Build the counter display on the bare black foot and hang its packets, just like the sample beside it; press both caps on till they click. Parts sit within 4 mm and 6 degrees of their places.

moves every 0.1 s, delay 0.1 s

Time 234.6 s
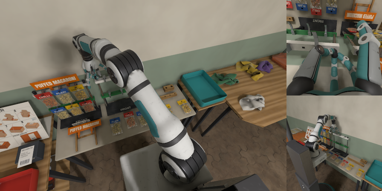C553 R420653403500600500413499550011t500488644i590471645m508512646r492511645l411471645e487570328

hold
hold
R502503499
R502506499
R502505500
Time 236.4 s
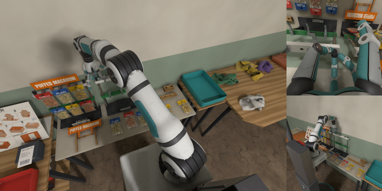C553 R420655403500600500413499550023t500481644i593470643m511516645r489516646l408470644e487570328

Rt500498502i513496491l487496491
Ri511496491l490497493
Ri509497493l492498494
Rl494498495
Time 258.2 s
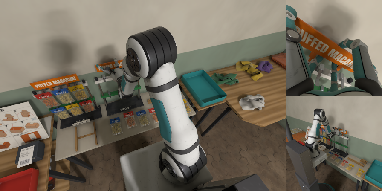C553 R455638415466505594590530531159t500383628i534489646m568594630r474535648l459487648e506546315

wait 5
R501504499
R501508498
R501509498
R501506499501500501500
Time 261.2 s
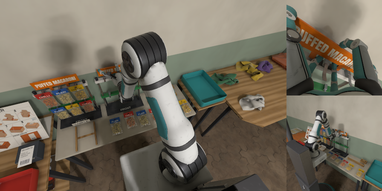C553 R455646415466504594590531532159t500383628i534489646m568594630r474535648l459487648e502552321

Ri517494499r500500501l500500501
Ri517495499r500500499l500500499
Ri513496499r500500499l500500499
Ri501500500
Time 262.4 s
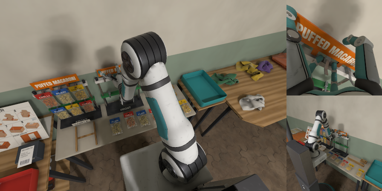C553 R457648410466504594590531531159t500383628i546486646m568594630r474535647l458487648e502551319

R511499470
R511499471
R509499478500500500500i501500500
R506498485
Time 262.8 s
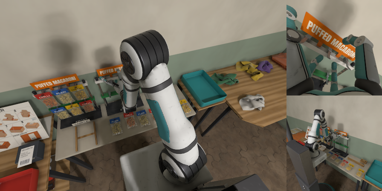C553 R461648399466504594590531532159t500383628i546485646m568594630r474535647l458487648e502548316

R504499492
hold
hold
hold
R499499495496499500500t500531518i554482492m482476516r491512499l439480490
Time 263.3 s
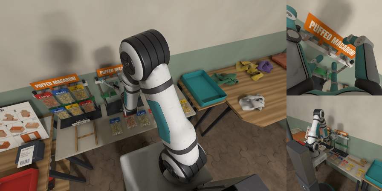C553 R462648396465504594590531532159t500383628i546485646m568594630r474535647l458487648e502547314

R497500489491497499500t500534518i566478483m480473516l429476481
R496499486486495498500t500533514m481474513r493511499
R496500485483495498500t500519504m488484505l473491483
R496500484483495498500t500513501m492489502
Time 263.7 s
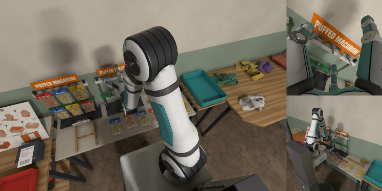C553 R460648392462516591589533531137t500414646i605466636m551570645r466546647l396466636e507542308

R495500483483495497500t500511500m493490501
R495500483482495496500t500509500m493490500
R495500483482494496500t500508500m493491500
R495500484483494495500t500509500m494491500
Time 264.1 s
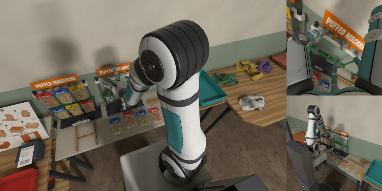C553 R457649385457541581589536529117t500430647i612463630m541557647r466548647l387463629e516535297

R495500484483495494500t500509500m497496500
R494500484483495494500t500502500m497496500
R494500485484495494500t500501500
R496500488487496494500t500501500
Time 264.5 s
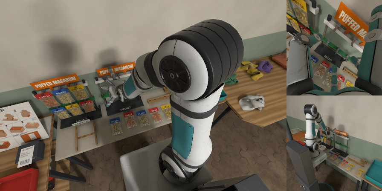C553 R454651377456565562590536526105t500438647i612463630m536549647r466548647l387464629e524531288

R498500491491498495500t500499500r500499500
R498500494493498496500t500508499i498501502m496494499r504494499l501500501
R497500493493497497500t500501500i501500500m500499500r499500500l500499500
R497500492493498496500t500501500m501501500r499501500l500500499
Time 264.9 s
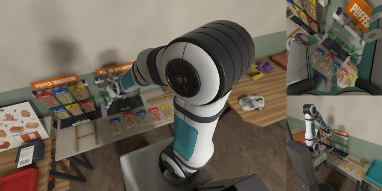C553 R453651373459575551591533525102t500440647i612463630m534547647r466547646l387464629e524531287

R497500489490497493500t500498500
R496500487487496490500
R495500487486496489500l498499498
R494501487486495488500l498499498
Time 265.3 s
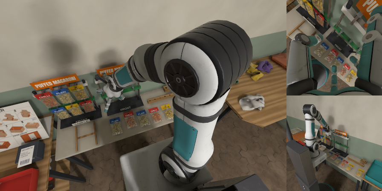C553 R451652368467588535593525525102t500441646i612464630m535547647r465547646l391465632e523532288

R494501487486495488500
R494501487487496488500l496499496
R495501487488496487500
R495501488489496487500
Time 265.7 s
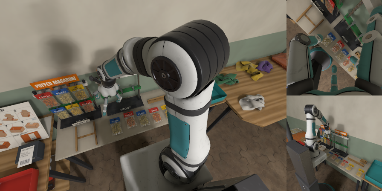C553 R448653361483597515595513528102t500441646i612464630m535548647r465547646l390464632e516534293

R496501490490497489500
R497500491492498491500
R498500492495498494500
R499500494497499497500
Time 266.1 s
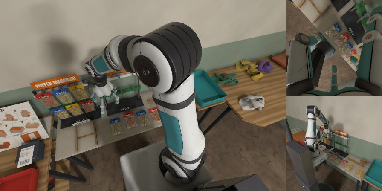C553 R447654357497600502595502531102t500441646i612464630m535548647r465547646l390464632e511536296

hold
hold
hold
hold
R501501499e500503500
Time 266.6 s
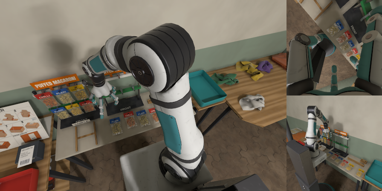C553 R446654356500600500595500532102t500441646i612464630m535548647r465547646l390464632e510537297

R501505499e500507500
R502509499e500511500
R502513499e500515500
R501516499e499518500
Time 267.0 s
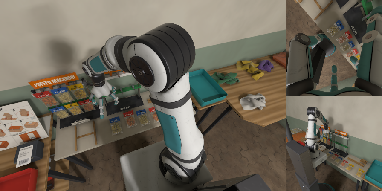C553 R446654356500600500595500532102t500441646i612464630m535548647r465547646l390464632e510536297

R501519500e499520501
R501522500e498521501
R502525499e498522502
R502523499e498522501
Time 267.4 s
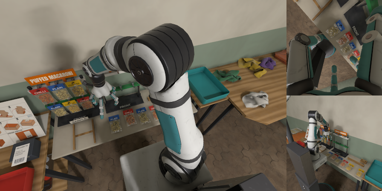C553 R446655356500600500595500532102t500441646i612464630m535548647r465547646l390464632e509536298

R502519499e499521500
R501518499e500520500
R501519499e499520500
R501518500e499520500
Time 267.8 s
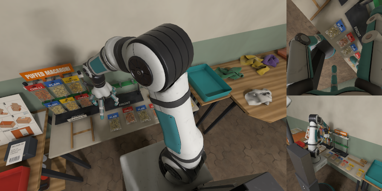C553 R446656356500600500595500532102t500441646i612464630m535548647r465547646l390464632e509536298

R501519500e499520500
R502518499e499520500
R502518499e500520500
R501519499e499521500
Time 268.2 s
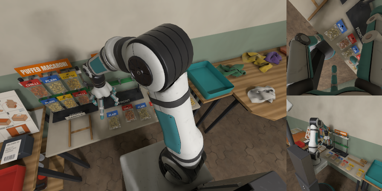C553 R446656356500600500595500532102t500441646i612464630m535548647r465547646l390464632e509537298

R501519500e499521500
R501518500e499521500
R502520499e499521500
R501520499e499521500
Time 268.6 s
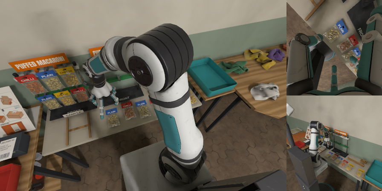C553 R446655356500600500595500532102t500441646i612464630m535548647r465547646l390464632e509536298

R501520499e499521500
R501519500e499521500
R502518499e500521500
R501519499e500521500
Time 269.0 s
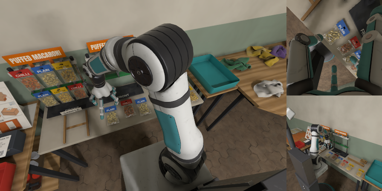C553 R446656356500600500595500532102t500441646i612464630m535548647r465547646l390464632e509536298

R501520499e499521500
R501521500e499521501
R501520500e499521501
R501519500e499521500
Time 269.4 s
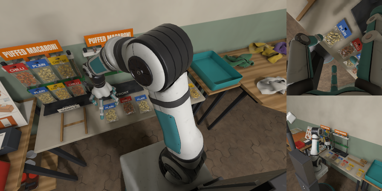C553 R446656356500600500595500532102t500441646i612464630m535548647r465547646l390464632e509537298

R501518499e500521500
R502519499e500521500
R502520499e499521500
R501520500e499521500
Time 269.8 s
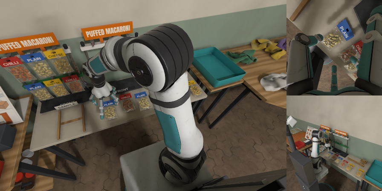C553 R446656356500600500595500532102t500441646i612464630m535548647r465547646l390464632e509536298

R501520500e499521500
R501519499e499521500
R501517499e500520499
R501515499e501520499
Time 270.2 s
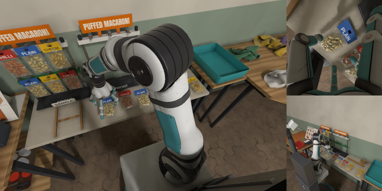C553 R446655356500600500595500532102t500441646i612464630m535548647r465547646l390464632e509537298

R501512500e501517498
R501508500e500512499
Re499506500
R501501499
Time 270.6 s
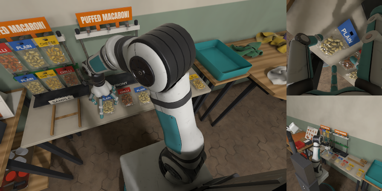C553 R446653356500600500595500532102t500441646i612464630m535548647r465547646l390464632e510537297

hold
hold
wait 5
R501499500
R501503501
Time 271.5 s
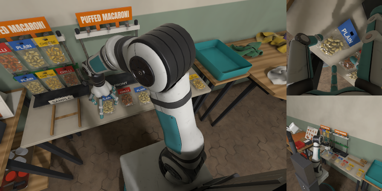C553 R446654356500600500595500532102t500441646i612464630m535548647r465547646l390464632e510537297

R501512503
R501520504
R501522503
R501519502501499500500
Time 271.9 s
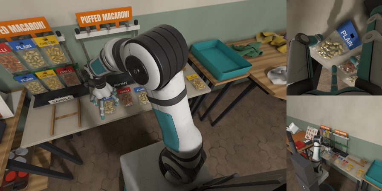C553 R446660357500600500595500532102t500441646i612464630m535548647r465547646l390464632e507538300

R501514500
R501509499500500500500
R501504500
R501501500
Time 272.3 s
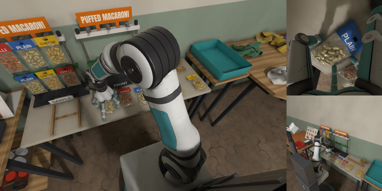C553 R446666358501600500595499532102t500441646i612464630m535548647r465547646l390464632e504541303

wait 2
Rt500503500m498498500r502498500l497499497
Rt500506500m496495500r504495500
Rt500510500m494492500r506492500
Rt500511500m493491500r506491500
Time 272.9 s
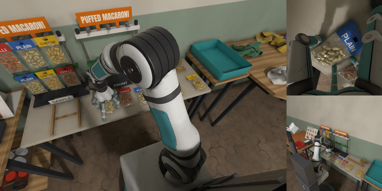C553 R446666358500600500595500532095t500445646i612464630m533545647r468545646l390464631e504541303

Rt500504500i500500499m498497500r502497500l499500499
Rt500504499i497501502m499498499r502498499l502500501
Ri496501504l503501503
Rt500506499i497501503m498496499r503496499l503501503
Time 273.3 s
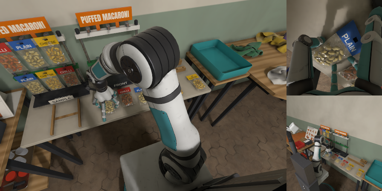C553 R446666358500600500595500532087t500449647i608465634m530542647r470542646l392465634e504541303

Ri498501501r502495500
hold
Rl501500501
hold
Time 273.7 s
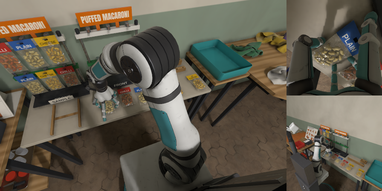C553 R446666358500600500595500532085t500450646i602467638m530541646r471541646l394466636e504541303

hold
R501499500
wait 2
R501493499
R501486499
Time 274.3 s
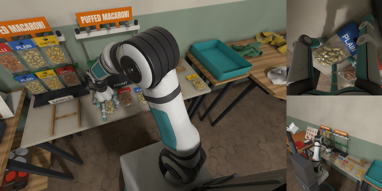C553 R446666358500600500595500532084t500450646i600468640m529540646r471540647l396466637e504541303

R501478499502500503500
R502473500504500505500
R504476503507500509500
R505483507510501512500
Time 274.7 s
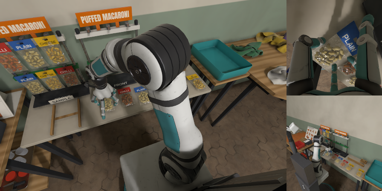C553 R446656358495600504595503532084t500450646i600468640m529540646r471540647l396466637e512536296

R505488510511501514500
R504490510512501514500
R504492511513501513500
R504492511514501512500
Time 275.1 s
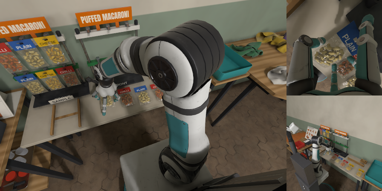C553 R447652363475594521593517533084t500451646i600468640m529540646r471540647l396466637e520532289

R505492511515501511500
R505492511515501510500
R504493512515502510500
R503492512515501510500
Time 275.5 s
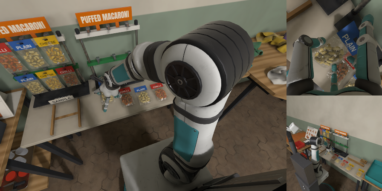C553 R448649368462584539590524536084t500451646i600468640m529540646r471540647l396466637e524531286

R504492512516501508500
R505492513517502507500
R505493514518503506500
R504493513518503505500
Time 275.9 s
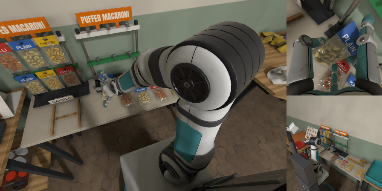C553 R449645375453565560588527540084t500451646i600468640m529540646r471540647l396466637e525531285

R504492513518503504500
R504492513518504503500t500505499i504499497m498497500r502496499
R503492514518504502500
R503493513518504501500
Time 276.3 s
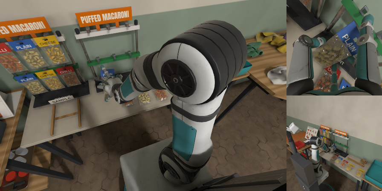C553 R450641381453546575588521542083t500451646i600468640m529540646r471540647l396466637e522532288

R503492513518504501500
R503492513517505500500
R503493513517505500500
R503493511517505499500
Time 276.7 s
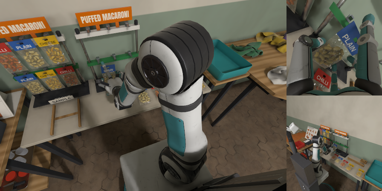C553 R451638387458524587591511541083t500451646i601468639m529540646r471540646l396466637e514535295

R503494509515505499500
R502495508512504499500
R502496507509503499500
R502496505506502500500
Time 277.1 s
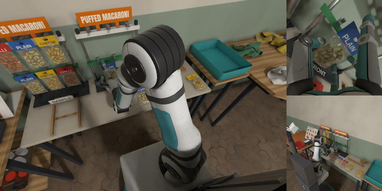C553 R452635392465504594594501535083t500451646i601468639m529540646r471540646l396466637e505541303

R502497503
hold
hold
hold
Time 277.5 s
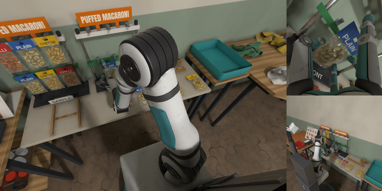C553 R452634393466500594594500534083t500451646i601468639m529540646r471540646l396466637e504541304

hold
R501499499
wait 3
R488499497
R476499495
R471499495
R474499497
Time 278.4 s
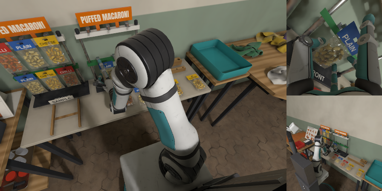C553 R447634392466500594594500534083t500451646i601468639m529540646r471540646l396466637e501542304

R483499503
R492499508
R497500509
R499502506m500497500
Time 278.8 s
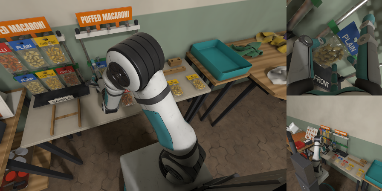C553 R438634394466500594594500534083t500451646i601468639m529540646r471540646l396466637e497545304

hold
hold
hold
hold
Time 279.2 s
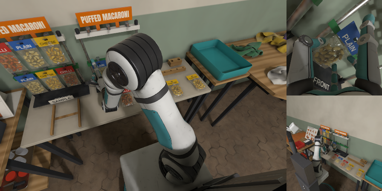C553 R438635395466500594594500534083t500451646i601468639m529540647r471540646l396466637e497545305

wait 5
R499501505t500503500m499498500
R497503510t500501500i501500499m499499500r500499500
R497503510t500499500i501500500m500501500r500501500
R498503507m501501500
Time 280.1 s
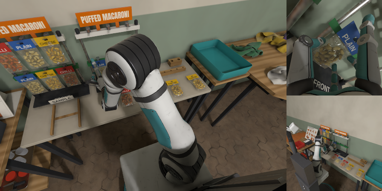C553 R437636398466500594594500534083t500450646i600468640m529540647r471540646l396466637e496546307

R500501503t500499500r499501500
R502499501m501501500r499501500
R503498500t500498500i499500501m502502500r498502500
R503499499t500493500i503499498m504505500r496505500l498499498
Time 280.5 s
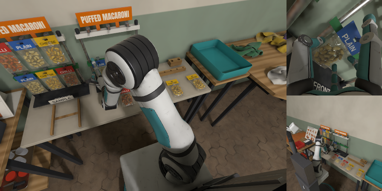C553 R437637399466500594594500534087t500448646i602468639m530541647r470542646l396466637e495547308

R504499498t500492500i507497495m505506500r495506500l495498495
R504499497t500494500l493498494
R503499498i508497493m502503500l492498493
hold
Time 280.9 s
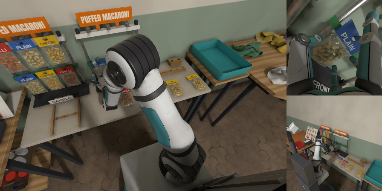C553 R438637398466500594594500534101t500441646i607465634m535547647r466547646l393465634e496547308

Ri504499497l496499497
Ri503499497l496499496
hold
hold
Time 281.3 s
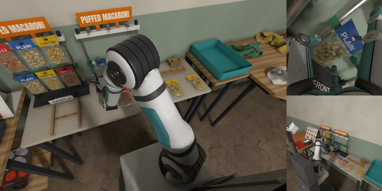C553 R438637399466500594594500534102t500441646i611464631m535547647r466547646l389464631e496547308

R505497488
R511496477499500500500
R519494474496499497500
R526493479491497495500
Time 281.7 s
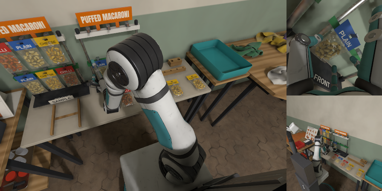C553 R442636391465503594594499535102t500441646i613464629m535547647r466547646l388464629e500543303

R533493489487497493500
R537493497485497492500
R539493500484498492500
R541493501484498491500
